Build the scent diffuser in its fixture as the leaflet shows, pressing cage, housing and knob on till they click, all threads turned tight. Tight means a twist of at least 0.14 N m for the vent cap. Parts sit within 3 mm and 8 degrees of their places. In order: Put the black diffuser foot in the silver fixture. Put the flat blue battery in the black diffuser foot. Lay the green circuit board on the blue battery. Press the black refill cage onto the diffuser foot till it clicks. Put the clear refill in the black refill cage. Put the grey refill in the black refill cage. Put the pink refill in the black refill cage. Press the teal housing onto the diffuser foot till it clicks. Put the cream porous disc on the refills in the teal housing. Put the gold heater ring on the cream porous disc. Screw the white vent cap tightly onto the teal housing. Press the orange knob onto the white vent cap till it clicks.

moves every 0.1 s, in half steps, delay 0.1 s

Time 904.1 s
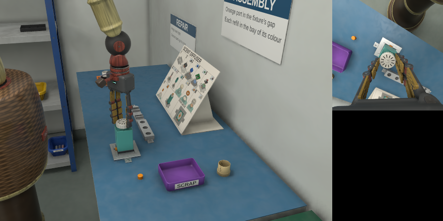C527 R463633495500600500431500573049e420469486

R498502498502614500500
R498502498502616500500
R498502498502616500500
R496502498502614500500
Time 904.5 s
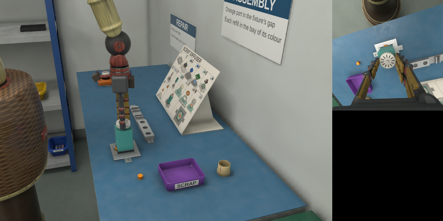C527 R463633495500600500513500599049e421469486

R496502498502614500500
R496502498502614500500
R498502498502614500500
R498502498502614500500
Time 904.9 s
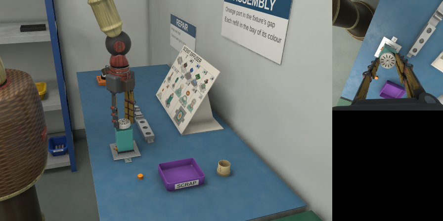C527 R463634495500600500579500561049e421469486

R498502498502614498500
R496502498502614498500
R498502498500614498500
R498502498500614500500
